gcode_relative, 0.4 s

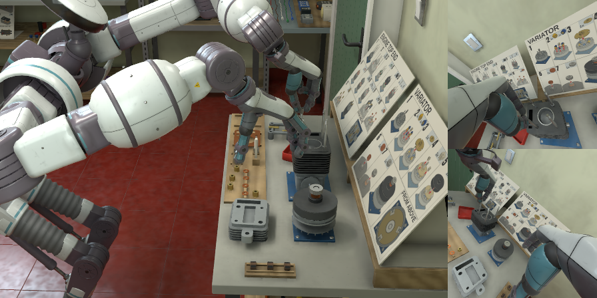R 719 -445 286, 0 0 -100, 94 34 0, 111, tips 21 -8 153, 30 124 155, 6 124 155. L 817 -113 241, 0 0 -100, -90 -43 0, 0, tips 21 -46 153, 24 -72 155, 9 -55 79. Base. Camera 686 -1513 896, -5 87 -49, 100 5 -1

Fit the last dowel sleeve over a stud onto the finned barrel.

T2 G91 G1 X-0.2 Y1.1 Z-6.0 A-2.8 B-1.6 C0.0 S0.1
